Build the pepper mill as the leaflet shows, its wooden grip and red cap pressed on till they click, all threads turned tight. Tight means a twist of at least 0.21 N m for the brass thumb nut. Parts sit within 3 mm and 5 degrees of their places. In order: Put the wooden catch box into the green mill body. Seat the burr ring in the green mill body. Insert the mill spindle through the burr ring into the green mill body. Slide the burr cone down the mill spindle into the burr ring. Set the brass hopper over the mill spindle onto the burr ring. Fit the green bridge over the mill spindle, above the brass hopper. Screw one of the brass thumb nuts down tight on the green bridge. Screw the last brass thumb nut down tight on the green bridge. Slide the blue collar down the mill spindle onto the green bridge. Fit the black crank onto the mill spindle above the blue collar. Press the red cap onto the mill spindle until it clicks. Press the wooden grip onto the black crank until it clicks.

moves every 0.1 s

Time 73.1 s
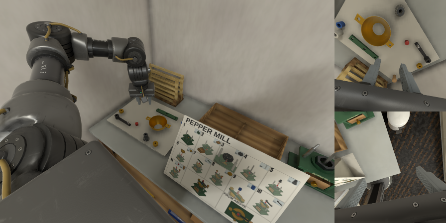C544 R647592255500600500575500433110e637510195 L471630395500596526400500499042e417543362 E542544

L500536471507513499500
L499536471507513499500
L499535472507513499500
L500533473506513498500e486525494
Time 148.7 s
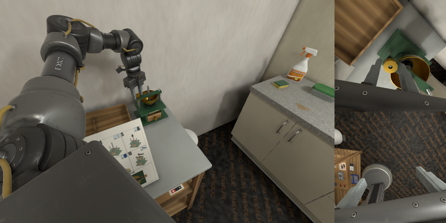C544 R647592255500600500575500433110e637511195 L459631414500600500557500582038e428540365 E542544

L500500500500476500500
L500500500500452500500
L499500500500443500500
L499500500500442500500
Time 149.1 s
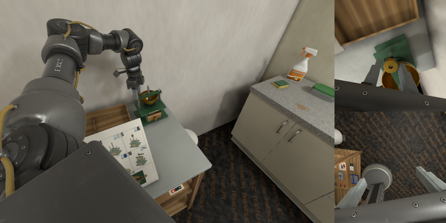C544 R647592255500600500575500433110e637511195 L459631414500600500504500600038e427542366 E542544

L500500500500443500500
L500500499500442500500
L500499499500442500500e499503500
L500499500500442500500
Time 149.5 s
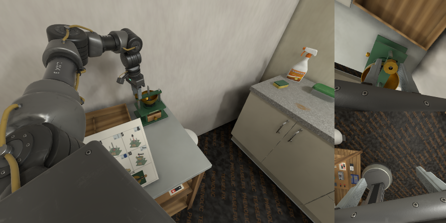C544 R647592255500600500575500433110e637511195 L459631414500600500426500568038e426545366 E542544

L501500500500442500500e500501500
L500501500500442500500
L500500500500442500500e500501500
L500500500500442500500e501497500
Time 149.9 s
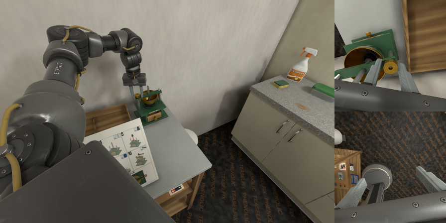C544 R647592255500600500575500433110e637511195 L459630414500600500401500487038e426545366 E542544

L500499500500442500500
L500499499500443500500e500500500
L500500499500443500500
L500500500500443500500e500501500
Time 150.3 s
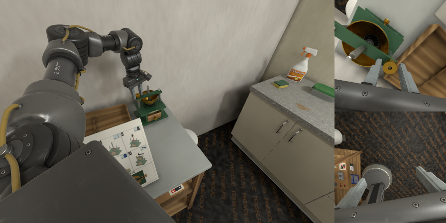C544 R647592255500600500575500433110e637511196 L459630414500600500445500416038e426545366 E542544

L499500500500442500500e501497500
L500500500500442500500
L501499500500442500500e499503500
L500500500500443500500e500499500
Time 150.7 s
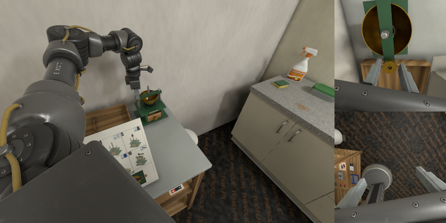C544 R647592255500600500575500433110e637511196 L459630414500600500529500404038e426546366 E542544

L500500500500442499500
L500500500500442499500e500500500
L499500499499442500500e501498500
L501499500500442500500
